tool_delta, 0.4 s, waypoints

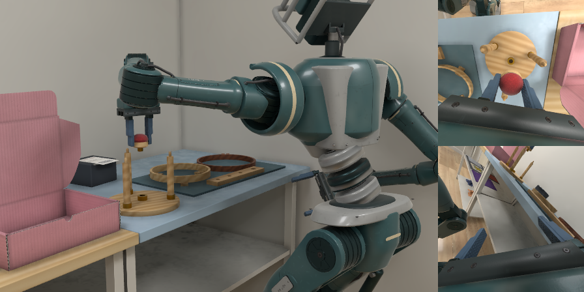R 265 474 1682, -96 19 -22, -28 -77 57, 110. L -221 254 1471, 0 100 0, -79 0 -61, 44. Base. Camera 1240, 0 18 98, 100 0 0

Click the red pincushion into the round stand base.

R500500500 L502499589500500500490 B500500500
